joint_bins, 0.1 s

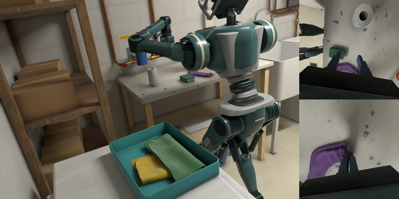R joints 94 18 -99 71 95 -83 -7, 552 -83 923, 2 0 -100, 86 -50 2, 5. L joints 104 40 -82 102 104 -104 -26, 437 159 1071, 1 0 -100, 100 0 1, 49. Torso joints 366. Base. Camera -930 816 1390, 87 -31 -38, -38 -91 -14

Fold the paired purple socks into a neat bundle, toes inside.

130 127 128 129 127 126 131 0 128 128 128 128 128 128 128 114 128 128 128 128
